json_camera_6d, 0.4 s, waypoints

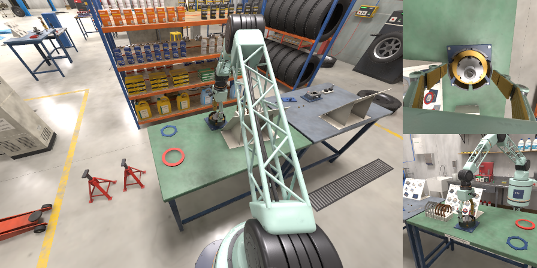R 131 -160 1248, -1 71 70, -21 -69 69, 142. Base. Camera 1712, 0 -71 -71
{"arm": {"position": [0.131, -0.160, 1.248], "rotation": [-0.978, 0.142, -0.155, -0.210, -0.688, 0.694], "gripper": 0.142}, "base": [0.000, 0.000, 0.000]}

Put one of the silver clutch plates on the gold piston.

{"arm": {"position": [0.131, -0.215, 1.193], "rotation": [-0.978, 0.142, -0.155, -0.210, -0.688, 0.694], "gripper": 0.142}, "base": [0.000, 0.000, 0.000]}
